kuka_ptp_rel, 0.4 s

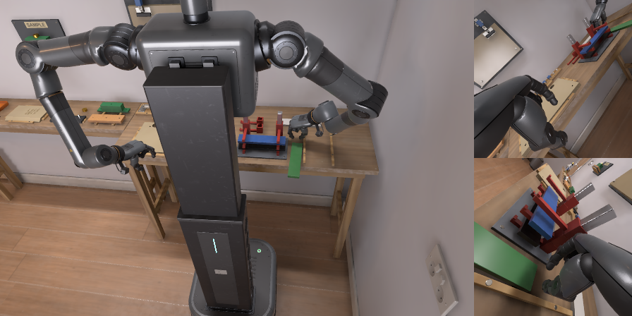R joints -4 58 -45 79 -49 28 52, 396 -288 840, 27 1 -96, 27 96 8, 8, tips 17 29 124, 25 63 125, 6 44 75, -13 40 67. L joints 14 89 -123 110 -99 -69 149, 102 303 943, 30 -7 -95, -86 41 -30, 32, tips 17 -13 123, 26 -79 125, 6 -44 75, -13 -40 67. Torso joints 871. Base. Camera -735 -212 1772, 72 13 -68, 11 -99 -7

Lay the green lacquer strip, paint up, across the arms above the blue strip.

R: PTP_REL {A1 -0.11, A2 3.27, A3 -0.28, A4 0.54, A5 1.09, A6 2.92, A7 2.39}
R: GRIP(33.0)
R: SET_thumb({thumb_x 0.5, thumb_y -18.2, thumb_z -0.1})
R: SET_index({index_x 2.5, index_y 19.0, index_z -0.1})
